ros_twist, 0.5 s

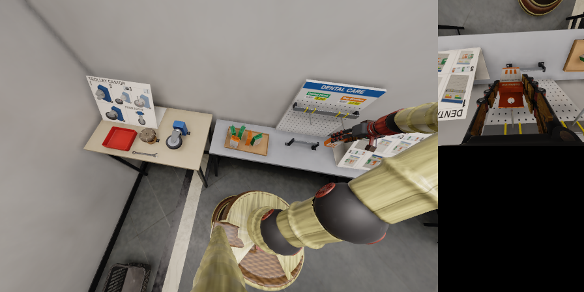R 531 -355 256, 26 1 -96, -2 100 1, 55. Base. Camera 37 199 942, 42 9 -90, 21 -98 0

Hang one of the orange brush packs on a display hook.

twist: {linear: {x: 0.016, y: 0.000, z: 0.001}, angular: {x: 0.00, y: 0.00, z: 0.00}}
gripper: {position: 0.053}
cmd_vel: {linear: {x: 0.000, y: 0.000}, angular: {z: 0.000}}
